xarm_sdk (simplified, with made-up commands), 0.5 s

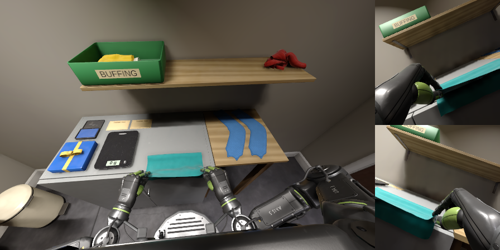R 305 -91 839, 67 38 -63, 69 -1 72, 0, tips 11 41 125, 18 51 125, 6 45 63, -10 43 56, -22 42 51. L 313 149 833, 69 -33 -65, -68 2 -73, 0, tips 13 -40 125, 16 -52 126, 6 -45 63, -10 -43 56, -22 -42 51. Base. Camera 98 -6 1378, 67 -5 -74, -8 -100 0
right.set_servo_cartesian([305.5, -90.7, 838.9, 131.2, -15.7, 106.0])
right.set_gripper_position(0)
right.move_thumb(10.7, 41.1, 124.6)
right.move_index(17.6, 50.7, 125.4)
right.move_middle(6.3, 44.8, 62.7)
right.move_ring(-10.0, 42.6, 55.9)
right.move_little(-21.9, 42.0, 50.7)
left.set_servo_cartesian([312.7, 149.4, 832.8, -131.5, -12.4, -104.9])
left.set_gripper_position(0)
left.move_thumb(12.5, -40.2, 125.2)
left.move_index(16.5, -51.7, 125.7)
left.move_middle(6.5, -44.8, 63.0)
left.move_ring(-10.0, -43.2, 55.9)
left.move_little(-21.8, -41.6, 51.0)
base.move(0.0, 0.0, 0.0)

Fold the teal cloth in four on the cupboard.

right.set_servo_cartesian([302.1, -90.6, 834.0, 130.9, -15.7, 106.1])
right.move_thumb(15.9, 55.1, 119.9)
right.move_index(18.7, 38.1, 120.5)
right.move_middle(6.3, 44.6, 63.0)
right.move_ring(-10.4, 42.6, 55.8)
right.move_little(-21.2, 41.1, 51.4)
left.set_servo_cartesian([309.6, 150.0, 828.1, -131.0, -12.2, -104.8])
left.move_thumb(15.9, -54.1, 120.5)
left.move_index(18.2, -39.5, 121.2)
left.move_middle(6.5, -44.8, 62.9)
left.move_ring(-10.1, -43.5, 55.6)
left.move_little(-21.4, -41.5, 51.0)
base.move(0.0, 0.1, 0.0)
